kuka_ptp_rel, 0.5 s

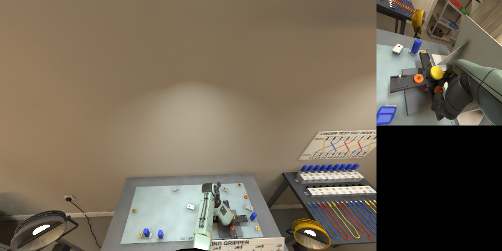R joints 11 11 74 -31 -101 118, 465 -186 92, 4 2 -100, -65 -76 -4, 9, tips 22 36 129, 24 74 131, 8 54 76, -14 52 67. Torso joints 835. Base. Camera 117 6 1070, 80 5 -60, 7 -100 0

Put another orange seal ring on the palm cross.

PTP_REL {A1 -0.05, A2 0.37, A3 -2.19, A4 0.18, A5 1.53, A6 0.97}
GRIP(0.0)
